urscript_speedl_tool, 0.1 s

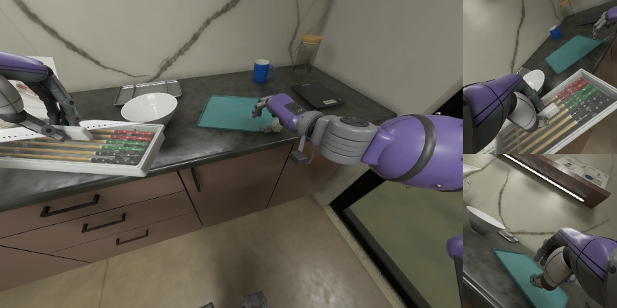R 85 274 369, -33 76 55, -40 -64 65, 25, tips 15 26 124, 23 67 126, 7 66 125, -10 40 66. L -273 161 199, 0 100 0, -15 0 -99, 7, tips 16 -33 125, 21 -55 125, 5 -54 125, -12 -53 122. Base. Head -14 49. Camera 555, 0 75 66, 100 0 0

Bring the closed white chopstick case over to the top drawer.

speedl(in_tool([0.000, 0.000, 0.000, 0.00, 0.00, 0.00]), a=5) # right
rq_move(189) # right
set_thumb([0.000, 0.000, 0.000]) # right
set_index([0.000, 0.000, 0.000]) # right
set_middle([0.000, 0.000, 0.000]) # right
set_ring([0.000, 0.000, 0.000]) # right
speedl(in_tool([0.000, 0.000, 0.000, 0.00, 0.00, 0.00]), a=5) # left
rq_move(255) # left
set_thumb([0.000, 0.000, 0.000]) # left
set_index([0.000, 0.000, 0.000]) # left
set_middle([0.000, 0.000, 0.000]) # left
set_ring([0.000, 0.000, 0.000]) # left
set_base([-0.016, 0.145, 0.01])
set_head([0.00, 0.00])
